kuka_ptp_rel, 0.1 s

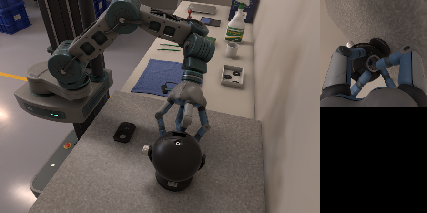R joints -77 -28 42 75 79 44 -66, 254 586 94, 73 0 -69, -15 98 -16, 64, tips 0 -41 157, 21 0 124, 0 41 157, -21 0 124. Torso joints 528. Camera 687 641 594, -72 -19 -66, -28 96 3

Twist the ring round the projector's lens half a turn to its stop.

PTP_REL {A1 -1.36, A2 1.13, A3 -0.43, A4 0.44, A5 0.14, A6 0.13, A7 0.06}
GRIP(63.0)
